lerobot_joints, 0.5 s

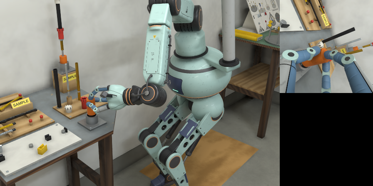R joints -41 55 84 -81 86 -153, 529 183 108, 55 -79 -26, -63 -60 48, 16, tips 0 -23 146, 2 1 144, -21 11 145. Torso joints 196. Camera 934 1225 669, -45 -78 -44, -86 50 0
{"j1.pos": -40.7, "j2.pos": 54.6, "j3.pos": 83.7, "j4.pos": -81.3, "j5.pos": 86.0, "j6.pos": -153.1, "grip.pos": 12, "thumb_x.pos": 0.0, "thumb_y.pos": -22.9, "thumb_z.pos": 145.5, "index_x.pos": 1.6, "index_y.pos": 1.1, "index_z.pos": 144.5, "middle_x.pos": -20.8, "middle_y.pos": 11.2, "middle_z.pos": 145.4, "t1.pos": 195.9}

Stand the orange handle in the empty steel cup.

{"j1.pos": -40.4, "j2.pos": 57.8, "j3.pos": 82.2, "j4.pos": -81.6, "j5.pos": 85.6, "j6.pos": -151.5, "grip.pos": 1, "thumb_x.pos": -1.0, "thumb_y.pos": -6.9, "thumb_z.pos": 138.5, "index_x.pos": -7.4, "index_y.pos": -6.9, "index_z.pos": 137.5, "middle_x.pos": -4.6, "middle_y.pos": -3.2, "middle_z.pos": 135.4, "t1.pos": 195.9}
